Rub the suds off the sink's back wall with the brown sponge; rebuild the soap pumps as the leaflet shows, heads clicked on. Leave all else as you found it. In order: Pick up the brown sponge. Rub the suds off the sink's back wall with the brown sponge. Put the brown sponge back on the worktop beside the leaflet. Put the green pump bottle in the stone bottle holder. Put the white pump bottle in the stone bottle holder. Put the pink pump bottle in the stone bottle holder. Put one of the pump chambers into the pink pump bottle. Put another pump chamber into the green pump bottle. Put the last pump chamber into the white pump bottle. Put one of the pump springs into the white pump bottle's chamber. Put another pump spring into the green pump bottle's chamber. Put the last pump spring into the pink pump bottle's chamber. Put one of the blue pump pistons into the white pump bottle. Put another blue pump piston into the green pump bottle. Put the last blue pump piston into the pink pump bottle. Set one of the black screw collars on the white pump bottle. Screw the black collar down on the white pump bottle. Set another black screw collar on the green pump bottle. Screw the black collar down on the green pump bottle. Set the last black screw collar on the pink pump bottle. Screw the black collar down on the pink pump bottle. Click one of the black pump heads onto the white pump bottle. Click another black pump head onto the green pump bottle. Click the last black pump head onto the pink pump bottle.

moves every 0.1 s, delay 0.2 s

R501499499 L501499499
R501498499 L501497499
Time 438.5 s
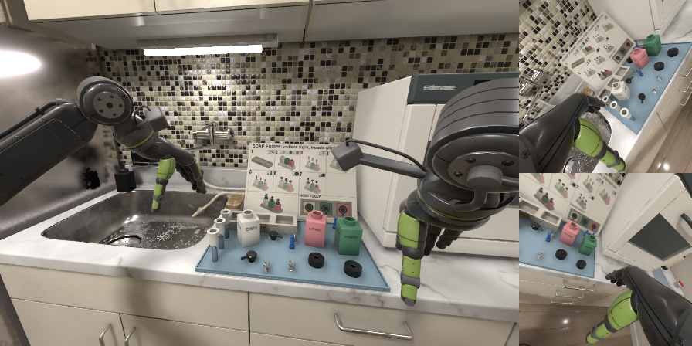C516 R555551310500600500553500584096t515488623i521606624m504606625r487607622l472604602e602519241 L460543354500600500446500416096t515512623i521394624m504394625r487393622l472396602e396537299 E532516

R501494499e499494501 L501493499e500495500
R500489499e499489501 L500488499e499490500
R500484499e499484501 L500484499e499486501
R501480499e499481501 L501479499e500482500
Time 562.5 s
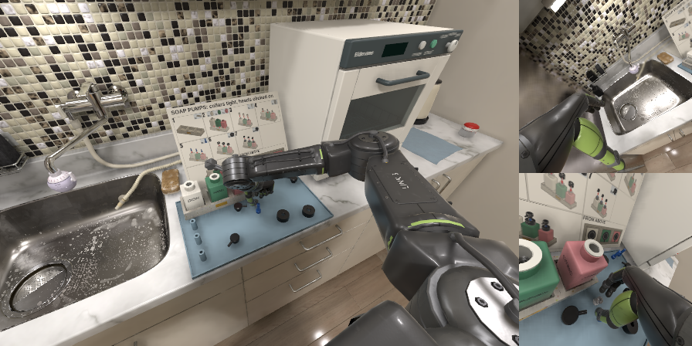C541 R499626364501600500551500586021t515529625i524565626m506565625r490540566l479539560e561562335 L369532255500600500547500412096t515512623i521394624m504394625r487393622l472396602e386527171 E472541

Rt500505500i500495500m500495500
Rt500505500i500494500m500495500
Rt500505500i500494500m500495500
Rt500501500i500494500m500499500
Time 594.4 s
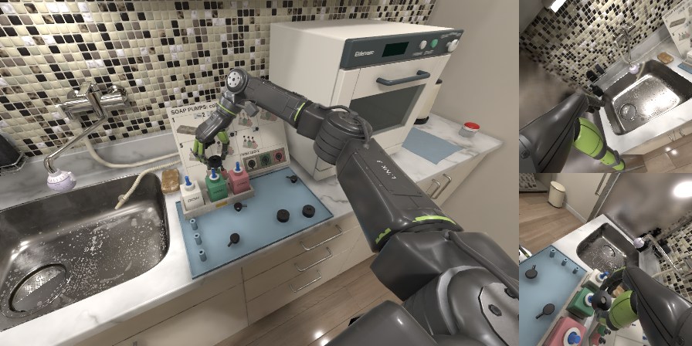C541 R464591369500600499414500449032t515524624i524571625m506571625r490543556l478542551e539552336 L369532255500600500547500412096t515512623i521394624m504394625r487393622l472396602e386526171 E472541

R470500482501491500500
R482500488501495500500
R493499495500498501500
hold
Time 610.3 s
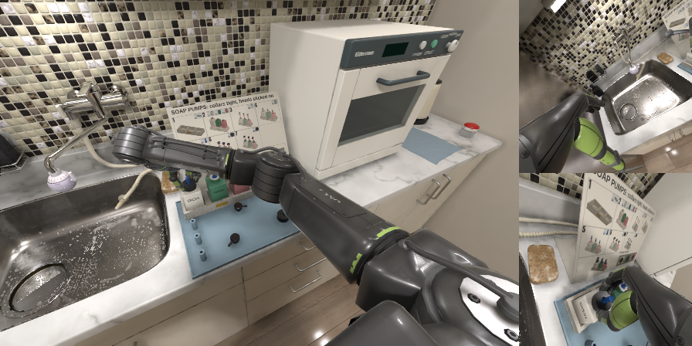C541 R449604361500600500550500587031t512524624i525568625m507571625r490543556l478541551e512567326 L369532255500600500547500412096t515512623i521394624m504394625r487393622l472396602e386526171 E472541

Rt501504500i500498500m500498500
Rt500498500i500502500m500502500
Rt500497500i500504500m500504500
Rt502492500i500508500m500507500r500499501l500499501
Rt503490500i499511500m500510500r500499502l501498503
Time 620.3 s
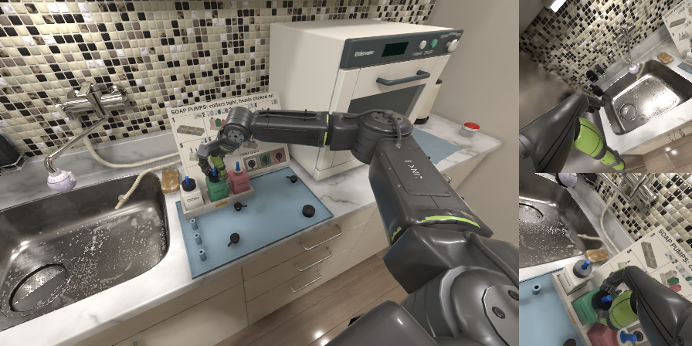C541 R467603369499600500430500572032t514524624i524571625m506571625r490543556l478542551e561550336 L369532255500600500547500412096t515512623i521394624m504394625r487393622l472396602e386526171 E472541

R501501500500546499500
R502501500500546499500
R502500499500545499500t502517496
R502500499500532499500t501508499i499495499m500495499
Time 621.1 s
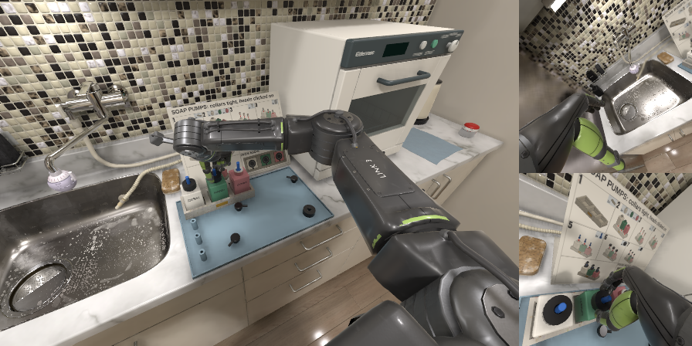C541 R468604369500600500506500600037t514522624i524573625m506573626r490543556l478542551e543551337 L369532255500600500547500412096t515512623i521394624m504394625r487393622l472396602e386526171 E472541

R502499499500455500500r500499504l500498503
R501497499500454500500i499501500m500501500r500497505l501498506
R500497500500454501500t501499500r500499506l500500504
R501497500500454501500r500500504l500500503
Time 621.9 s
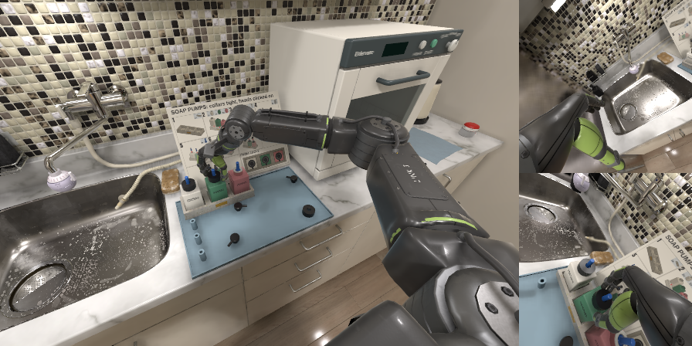C541 R468603369501600500403501525045t515517624i523577625m506577626r490541565l478540558e562555336 L369532255500600500547500412096t515512623i521394624m504394625r487393622l472396602e386526171 E472541

R500498500501454501500t500501500i500499500m500498500r500500501l501499501
R500499500501454501500t500505500i500495500m500494500r500500501
R501499500500455500500
R501499499500461500500i500495500m500494500
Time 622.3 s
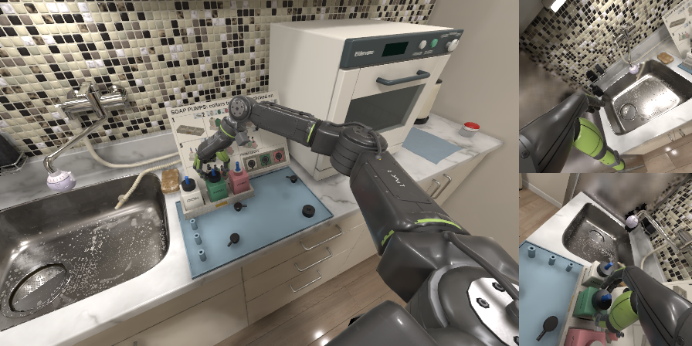C541 R467603369500600500406500465042t515518624i523575625m506575626r490540566l479539559e549560336 L369532255500600500547500412096t515512623i521394624m504394625r487393622l472396602e386526171 E472541

R501498499500479500500t500503500i500495500m500500499
R502499499501502500500t500501500i500499500m500499499
R503500500501524500500t500509498i500497499m500495498r500500499l500500499
R504501500500539500500t501516497i499494499m500491498r500500497l500500497
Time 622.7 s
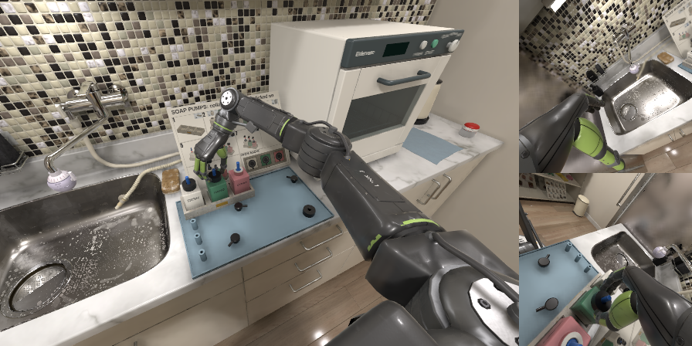C541 R468603369500600500418500442036t515521624i524571626m506572625r490540566l479539559e539559336 L369532255501600500547500412096t515512623i521394624m504394625r487393622l472396602e387526171 E472541

R503501499500545500500t502518496i499492498m500490497l501500497
R502501499500546500500t502518496i499492498m499489497r500500497
R501501499500546500500t502517496r500500497l501501498
R501501499500546500500l500500498
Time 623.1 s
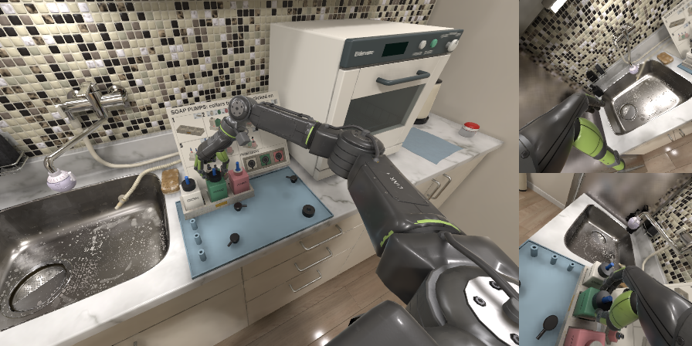C541 R467603369500600500400501497032t515524624i523570625m506571625r490540563l479539557e557561336 L369532255500600500547500412096t515512623i521394624m504394625r487393622l472396602e386526171 E472541

R501502499500546501500r500500497l500500498
R502501499500546501500r500500497l500500498
R502501499500546500500
R501501500500546499500r500501498l500501498
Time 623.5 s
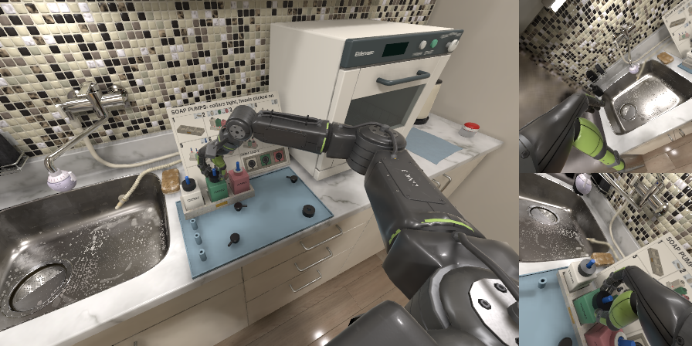C541 R467604369500600500421500562032t515524624i523570625m506571625r490540560l479539554e562557336 L369532255500600500547500412096t515512623i521394624m504394625r487393622l472396602e386526171 E472541

R501501500500546499500
R502501499501542500500
R502501499501530500500m500490497r499501498l500501499
R502501500500520499500
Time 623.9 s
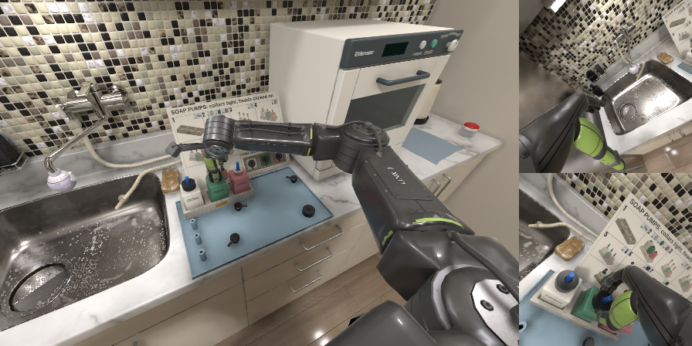C541 R467604369499600500482499598032t515524624i523570625m506571625r491541558l479540552e552557337 L369532255500600500547500412096t515512623i521394624m504394625r487393622l472396602e386526171 E472541

R502501500500517499500
R502501499500516499500r500502499
R502501499500515499500
R502501500500515500500
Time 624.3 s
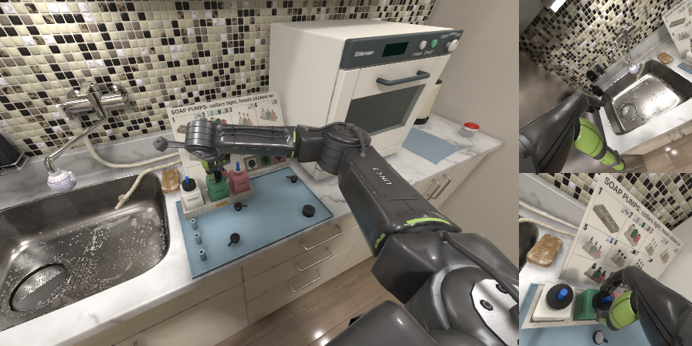C541 R467604369499600500507500600032t515524624i523570625m506571625r490542556l478541551e544558337 L369532255500600500547500412096t515512623i521394624m504394625r487393622l472396602e386526171 E472541

R502501500500514500500t501512497i499494499m500493498
R502501500500507499500t500504500i500498500m500498500r500499500
R502500499500495499500t500499500i500501500m500501500
R502500499499477500500t500497500i500503500m500503500
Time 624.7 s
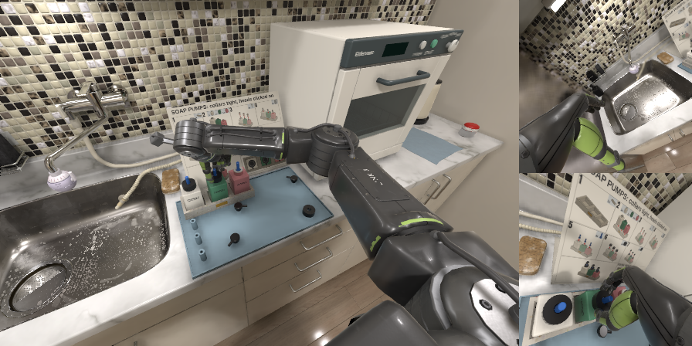C541 R467604369500600501520500598034t516522624i524570625m506572625r490543556l478541551e540558336 L369532255500600500547500412096t515512623i521394624m504394625r487393622l472396602e386526171 E472541

R502501500499462500500t500496500i500505500m500505500
R503500500500456500500
R502498499501454500500m500502500
R501497499500454501500
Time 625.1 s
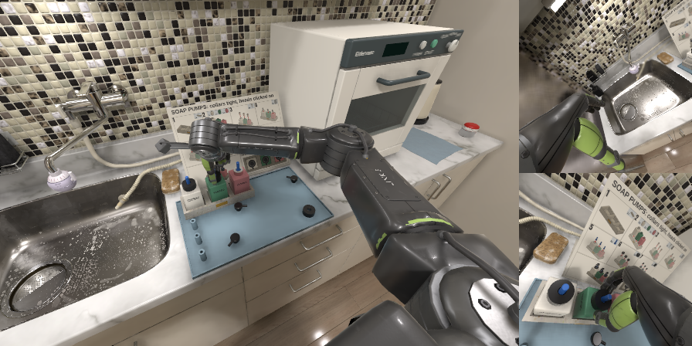C541 R468604369500600499473501596042t516519624i524575625m506576625r490542556l478541551e552559337 L369532255500600500547500412096t515512623i521394624m504394625r487393622l472396602e386526171 E472541

R501497499500454501500
R501497500500454501500
R501497501500455501500
R501497501500455501500
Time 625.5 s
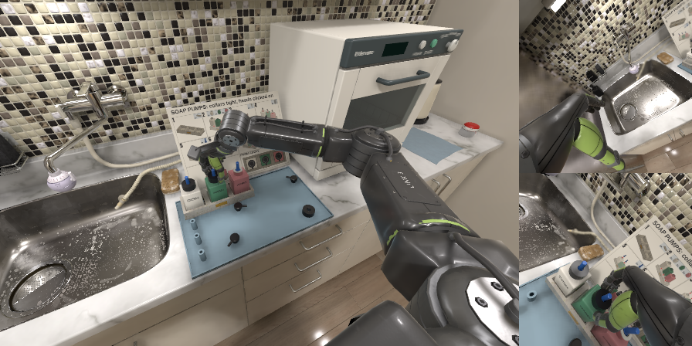C541 R468603369501600500413501549043t516518624i524576625m506576625r490542556l478541551e562560336 L369532255500600500547500412096t515512623i521394624m504394625r487393622l472396602e386526171 E472541

R501499501500455501500
R501499501500454501500
R501499500501454501500t499506500i500495500m500495500r500498510l501498508
R501499499501454501500
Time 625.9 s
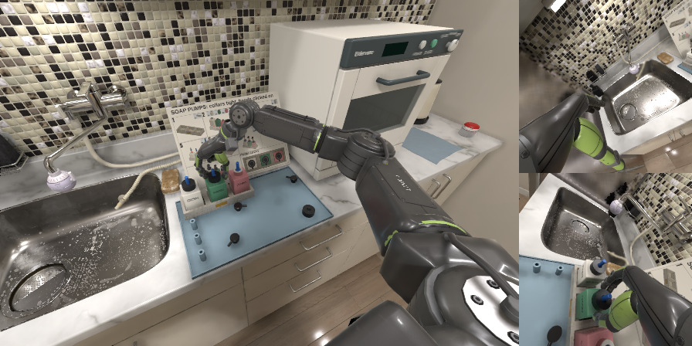C541 R468603369500600500402500482043t516518624i524576625m506576625r490542556l478541551e555563336 L369532255500600500547500412096t515512623i521394624m504394625r487393622l472396602e386526171 E472541

R501499500500455500500i500495500m500495500
R501498499500470500500t500501500i500499500m500499500
Rt500508498i499496499m500496499r500500499
R503499500t501516496i499493499m500493498r500500497l500500498
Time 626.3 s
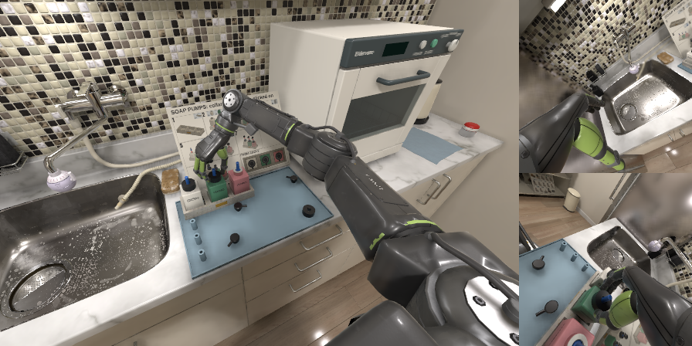C541 R467603369499600499423499436036t515522625i524572625m506572626r490540566l479539559e537561335 L369532255500600500547500412096t515512623i521394624m504394625r487393622l472396602e386526171 E472541

R503499500501501500500t501521495i499491498m500491497
Rt501519495r500500497l501500497
Rt500519495i499489498m500489497r500500497
R500499500500501500500t500520494m500489496l501500498
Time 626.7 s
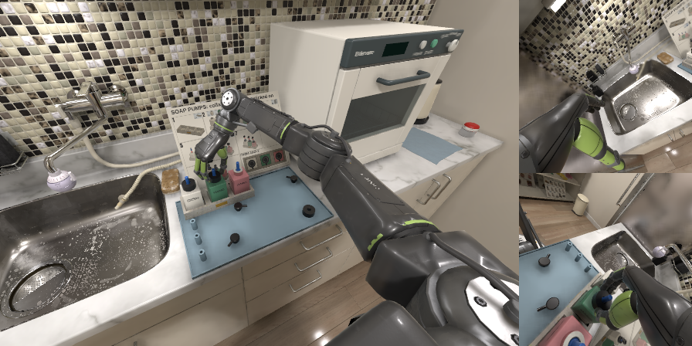C541 R468603369499600500423500436032t516524624i524571625m506572625r490540563l479539557e537561335 L369532255500600500547500412096t515512623i521394624m504394625r487393622l472396602e386526171 E472541

R501500500500514500500t502532488i498483495m499483493r500500497l500500498
R502500499500532499500t503539484i498480494m499479492l500500498
R503500499500543500500t504538484m499480492r500501497l500500498
R502501499500546501500l500501498
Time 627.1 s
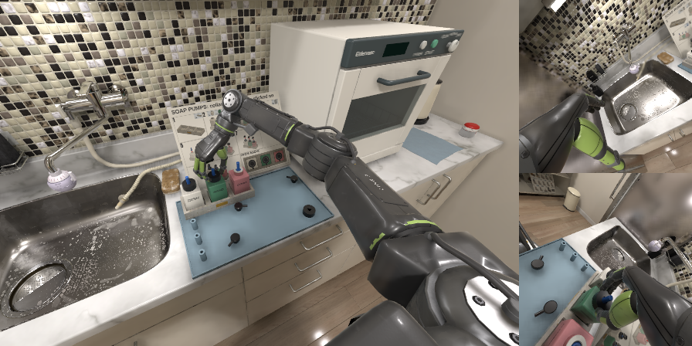C541 R468603369501600500407501463031t514525624i524569625m506572625r490540559l479539554e545563336 L369532255501600500547500412096t515512623i521394624m504394625r487393622l472396602e386526171 E472541

R502501499500546501500t505535486i497483495m500481493
R501502500500545500500t505532488i497484496m500482494r499501499l500501499
R501502500500545500500t504528490i498486496m500485495r499501499l500501499
R501501500500545500500t503525492i498488497m500487496
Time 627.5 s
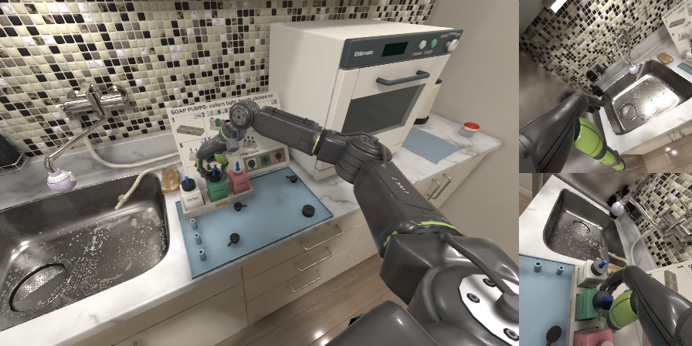C541 R467604369500600500405500531031t515525624i524570625m505572625r490541557l479541552e560564336 L369532255500600500547500412096t515512623i521394624m504394625r487393622l472396602e386526171 E472541

R502501500500545500500t502522493i498489497m500488496r500501499l500501499
R502501500500546500500t502521494i498490498m500488497
R501501500500546500500t502520495r500502499
R501501500500546499500t503525493i498487497m500486496
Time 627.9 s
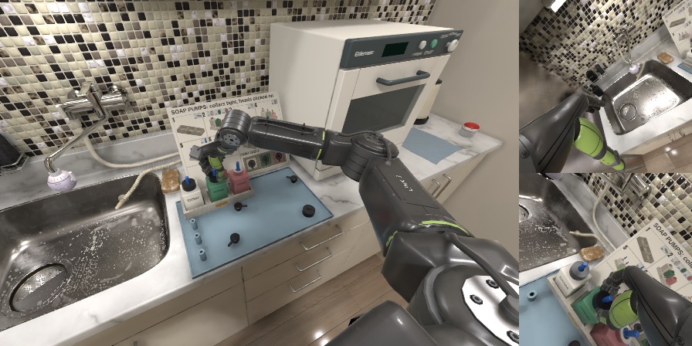C541 R467604369499600500447500585031t515525624i524570625m506572625r490542556l478542551e559563336 L369532255500600500547500412096t515512623i521394624m504394625r487393622l472396602e386526171 E472541

R502502500500546499500t503527491
R502502500500546499500m500486495
R502501500500538499500t502516496i499492498m500491497
R502502499t500503500i500499500m500498500
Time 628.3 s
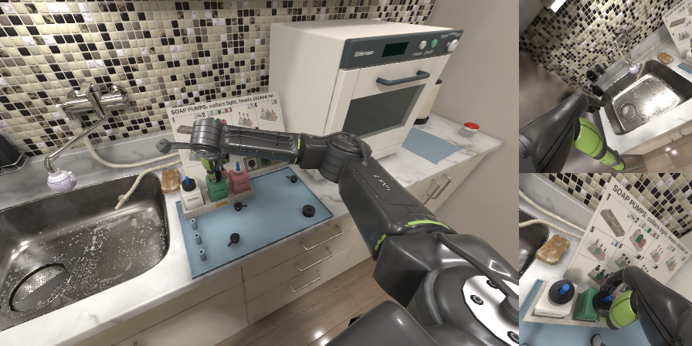C541 R467604370499600501512500599031t515525624i524570625m506572625r490543556l478542551e544564336 L369532255500600500547500412096t515512623i521394624m504394625r487393622l472396602e386526171 E472541

R503501499499496499500t500498500i500502500m500502500
R504501499499475499500t500497500i500504500m500504500
R504501499500460499500t500493500i500507500m500507500r500499501l500499501
R503500499500455500500t499493500i500506500m500505500r500500503
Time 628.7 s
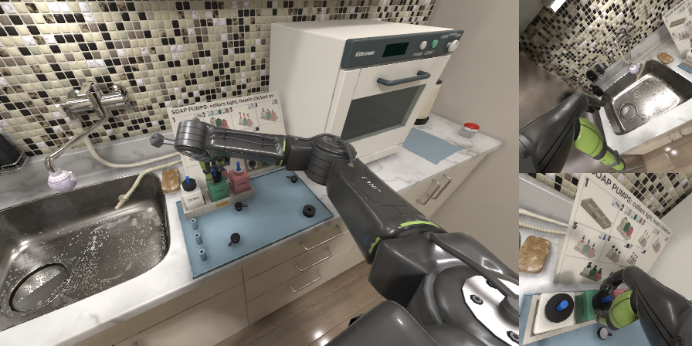C541 R467604369500600500495500600038t515521625i524573625m506575625r490543556l478542551e544565336 L369532255500600500547500412096t515512623i521394624m504394625r487393622l472396602e386526171 E472541

R501498499500454500500t500496500i500502500m500501500r500499504l501498505
R501497499500454500500r500498507l501499503
R501497499500454500500t500501500l501498504
R502497500500454500500r500500503l501498503
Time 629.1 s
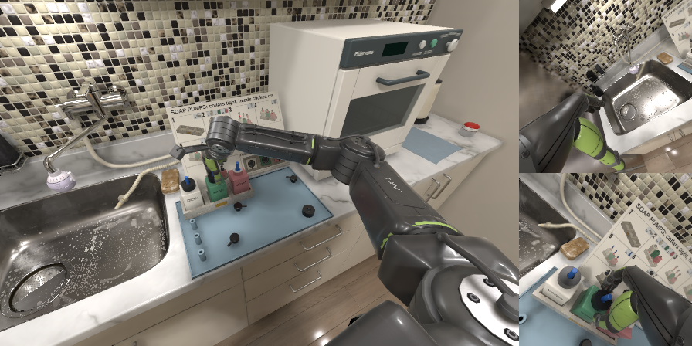C541 R467604369501600500433500574046t515516625i524577626m506577625r490541562l479540555e558565335 L369532255500600500547500412096t515512623i521394624m504394625r487393622l472396602e386526171 E472541

R502498500500454501500r500500502
R502498501500454501500r500500502l500500502
R501498501500454501500
R501498500499455501500r500499501
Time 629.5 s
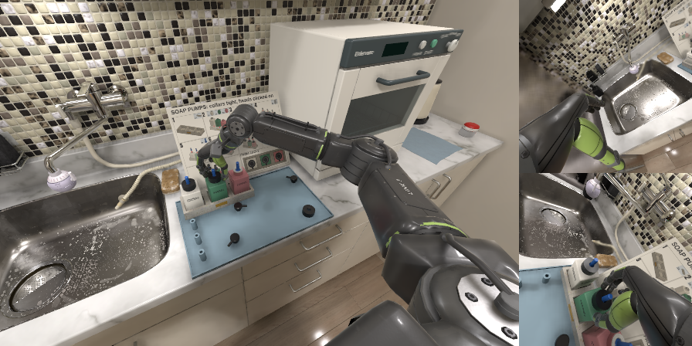C541 R467604369501600501402501522046t515517625i524577626m506577625r490541565l479538558e560566335 L369532255500600500547500412096t515512623i521394624m504394625r487393622l472396602e386526171 E472541

R501499500500455500500t500510500i500490500m501490500l500501501
R501499500501454500500t500512500i500488500m501488500
R501498499500457500500t500504500i500497500m500497500
R501498499500474500500t501515496i499496498m499496497r500500499l500500499
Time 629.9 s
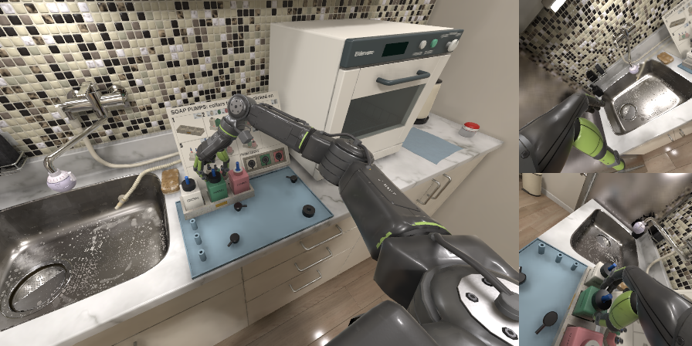C541 R467604369500600500411500454034t515521625i524571626m507571626r490540566l479539559e544565336 L369532255500600500547500412096t515512623i521394624m504394625r487393622l472396602e386526171 E472541

R502499499500495500500t503532488i498488495m499489494r500500497l501500497
R503500500501518500500t505542481i497479493m499481491
R503500500501536500500t504537484m500482492r500500497l501501497
R503500499500544500500t503531489i498479495m500482494r500500497
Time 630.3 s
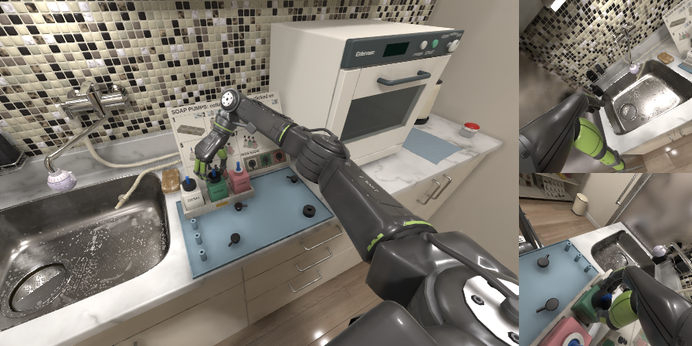C541 R468604369500600500417500444031t515526624i524572625m505572625r490540563l479539557e541564335 L369532255501600500547500412096t515512623i521394624m504394625r487393622l472396602e386526171 E472541

R501500499500546501500t503534486i498478494m500481493l500500498
R500501499500547501500t504539483i497476493m500479492r500500497l500500498
R501501499500546500500t505541481i496476492m500478492l500501498
R501501499500546500500r500501497l500501498
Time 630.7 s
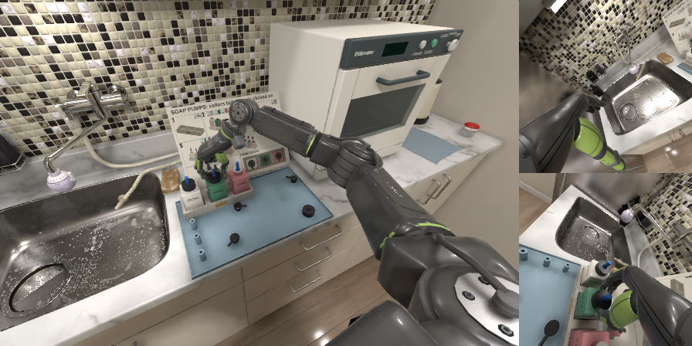C541 R467604369500600500402500518031t514525624i524571625m507571625r490540560l479540554e558568335 L369532255500600500547500412096t515512623i521394624m504394625r487393622l472396602e386526171 E472541

R501501499500546500500l500501498
R501501499500545500500t507541481m498478491
R500501499500545500500r500501499l500501499
R500501500500546500500
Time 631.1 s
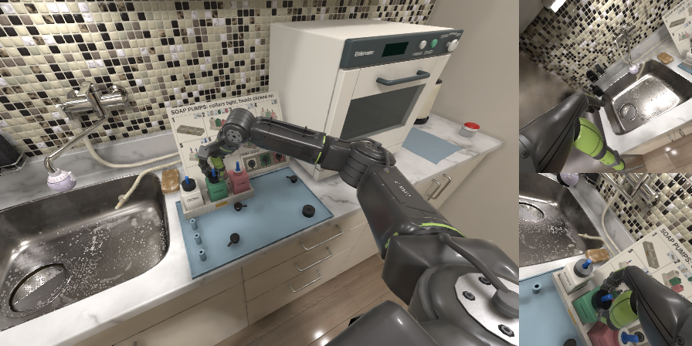C541 R467604369500600499430500571031t514525624i524571625m506571625r490541558l478541552e559567335 L369532255500600500547500412096t515512623i521394624m504394625r487393622l472396602e386526171 E472541

R501501500500546499500
R501501500501540499500r499501499
R501501500501534499500
R502501500500531499500
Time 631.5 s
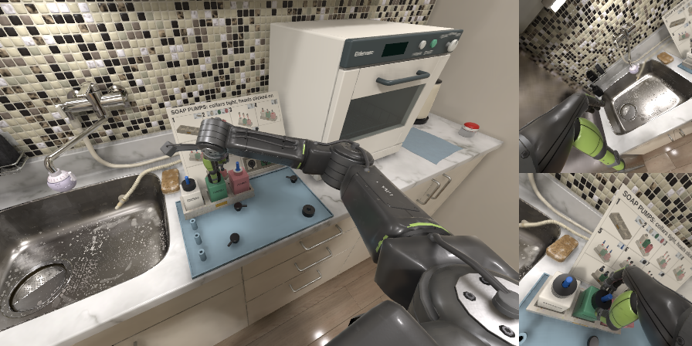C541 R467604369499600500488500599031t515525624i523571625m505570625r490542557l478542551e547569335 L369532255500600500547500412096t515512623i521394624m504394625r487393622l472396602e386526171 E472541

R502500500500529499500
R502500500500525499500
R502501501500522499500
R502501501500520500500
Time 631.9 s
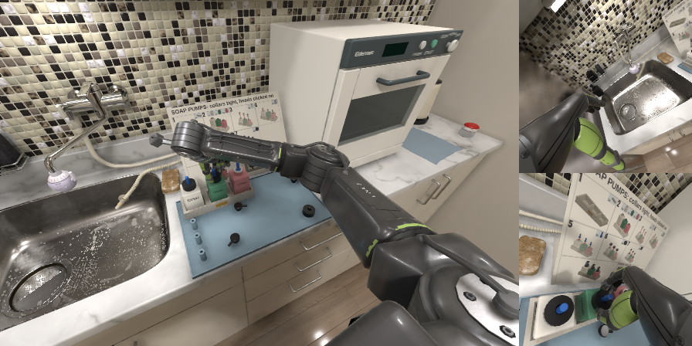C541 R467604369499600500531500595031t514525624i523571625m505570625r490542556l478542551e536569334 L369532255500600500547500412096t515512623i521394624m504394625r487393622l472396602e386526171 E472541

R503500500500519500500
R503500500499514499500
R502500500499509499500
R503500499500508500500
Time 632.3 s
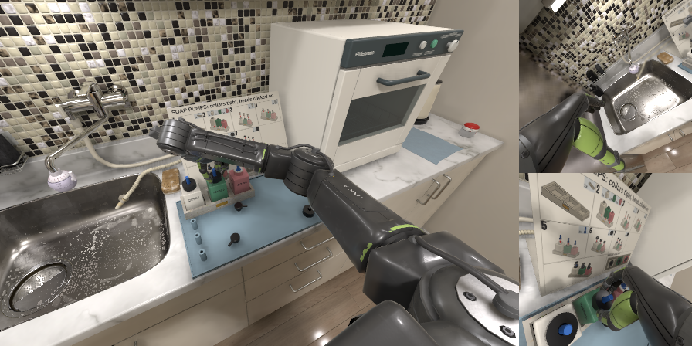C541 R467604370500600500554500584031t511525624i523570625m505570625r490542556l478542551e528570332 L369532255500600500547500412096t515512623i521394624m504394625r487393622l472396602e386526171 E472541

R503500499500507500500t511542481i498479493m500479491r500501499
R502501499500507500500
R502501499500507500500
R502500500500507500500t512541482m499479492
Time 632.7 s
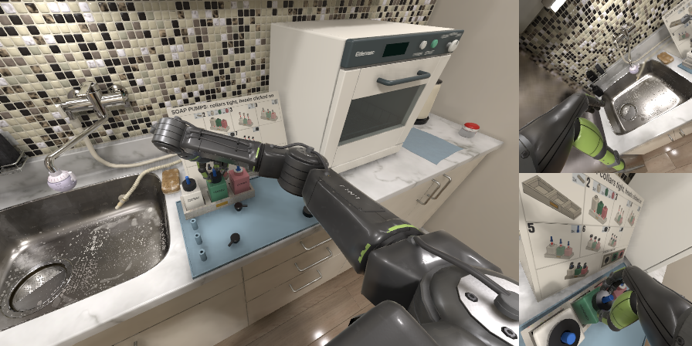C541 R467604370499600500563500577030t510525624i525569625m506571625r490543556l478542551e526568332 L369532255500600500547500412096t515512623i521394624m504394625r487393622l472396602e386526171 E472541

R502500500500507500500
R502500500500507500500
R503500499500507500500t514540483i496481494m499480492
R503500499499507500500t515539483
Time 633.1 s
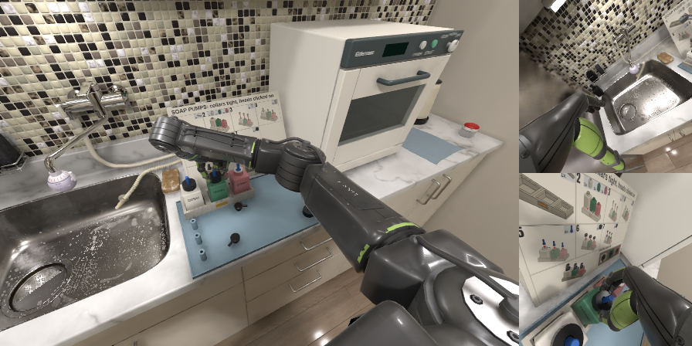C541 R467604370499600501570500571030t508525624i525569625m506571625r490543556l478542551e524564332 L369532255500600500547500412096t515512623i521394624m504394625r487393622l472396602e386526171 E472541

R502499500500499500500t516539483
Rt515539483
Rt515539483
hold
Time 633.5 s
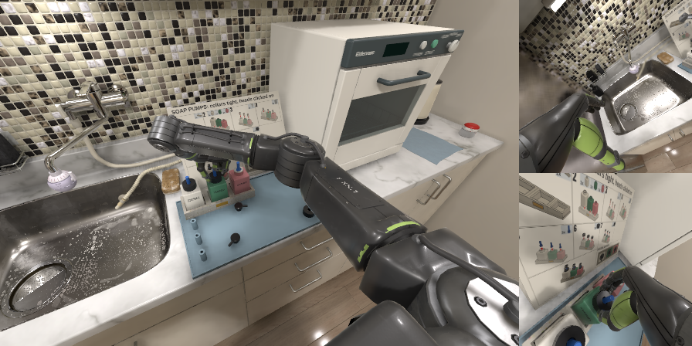C541 R467604370500600501570500572031t511524624i524569625m506571625r490543556l478542551e524562332 L369532255500600500547500412096t515512623i521394624m504394625r487393622l472396602e386526171 E472541

hold
Rt508527491i498488496m500486495e497506498
Rt500506499i500497499m500497499
Rt498498500i500502500m500501500
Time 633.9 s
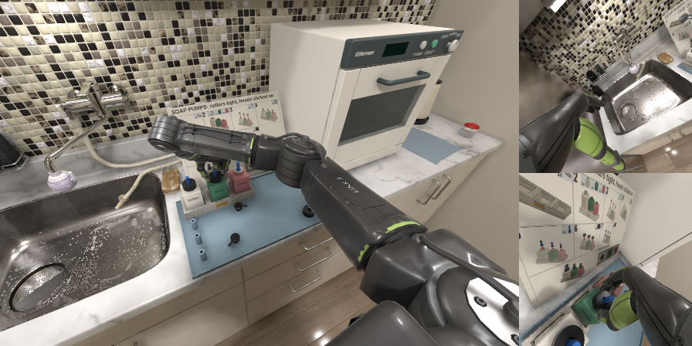C541 R467604370499600501570500571031t514524624i524569625m506571625r490543556l478542551e524563332 L369532255500600500547500412096t515512623i521394624m504394625r487393622l472396602e386526171 E472541

Rt498497500i500504500m500504500
R501499499500500500500t500493499i500507500m500506500r500500501l500500501
Rt501489500i500511501m500511500r500498504l501498503
R501499499t502493500i499507501m500505500r500499503l500499503
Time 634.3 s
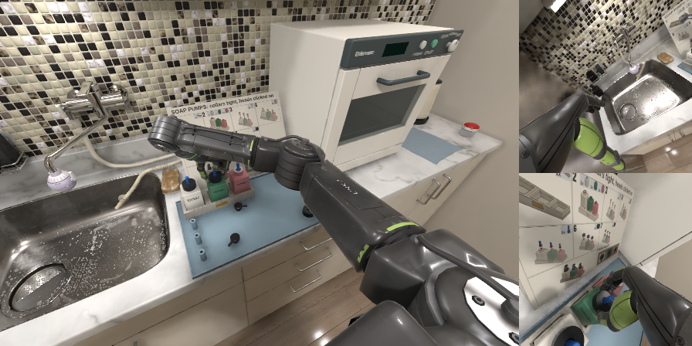C541 R467604370500600501570500571043t512518624i525575625m506577625r490543556l478542552e524564332 L369532255500600500547500412096t515512623i521394624m504394625r487393622l472396602e386526171 E472541

Rt502498500i499502500m500501500r500498506l501498505
R501497499m500497500
R501489499t501502500i500499500m500498500r500500504l500500503e500483502
R502480499r500500502l500500502e502474503
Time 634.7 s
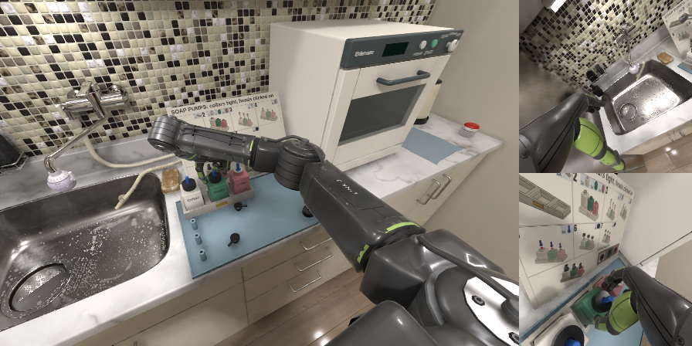C541 R467604369500600500570500571050t514514624i524579625m506579625r490540563l479539557e524564332 L369532255500600500547500412096t515512623i521394624m504394625r487393622l472396602e386526171 E472541

R506474499500498501500r500500502l500500502e507472505
R515475498500494501500t501499500i500501500m500501500r500500502e519475507
R534484494500487500500e546477510
R549493491500481500500r500500501e565475510
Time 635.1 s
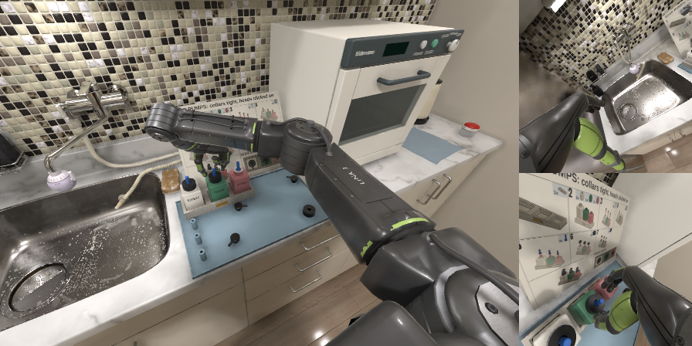C541 R471593369499600502565499576050t515514624i524579625m506579625r490540565l478539559e529552334 L369531255500600500547500412096t515512623i521394624m504394625r487393622l472396602e387526171 E472541

R557501489499478499500m500501500e572479504
R556498489499477500500e574483496
R555502487498477500500
R554499488499478500500
